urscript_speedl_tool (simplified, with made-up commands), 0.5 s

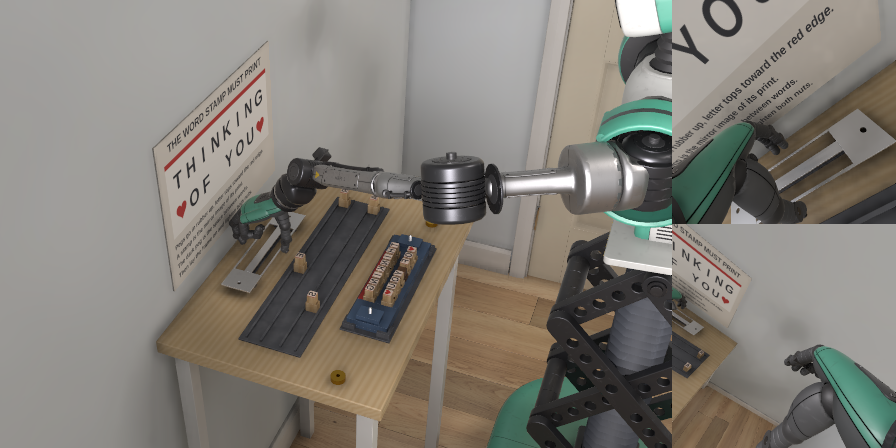R 243 661 1636, 0 100 0, -93 0 38, 96, tips 15 -12 123, 21 106 124, 4 106 125, -13 107 122, -28 104 102. L -140 1064 1354, -1 100 1, 93 1 -38, 71, tips 15 -4 124, 24 -90 125, 6 -89 125, -10 -40 66, -21 -39 60. Base. Camera 1939, 0 60 80, 100 0 0

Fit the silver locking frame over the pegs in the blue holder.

right: speedl(in_tool([0.000, 0.000, 0.000, 0.00, 0.00, 0.00]), a=5)
right: rq_move(0)
right: set_thumb([0.000, 0.000, 0.000])
right: set_index([0.000, 0.000, 0.000])
right: set_middle([0.000, 0.000, 0.000])
right: set_ring([0.000, 0.000, 0.000])
right: set_little([0.000, 0.000, 0.000])
left: speedl(in_tool([0.001, 0.001, 0.022, 0.00, 0.00, 0.00]), a=5)
left: rq_move(66)
left: set_thumb([0.000, 0.000, 0.000])
left: set_index([0.000, 0.000, 0.000])
left: set_middle([0.000, 0.000, 0.000])
left: set_ring([0.000, 0.000, 0.000])
left: set_little([0.000, 0.000, 0.000])
set_base([0.000, 0.000, 0.000])
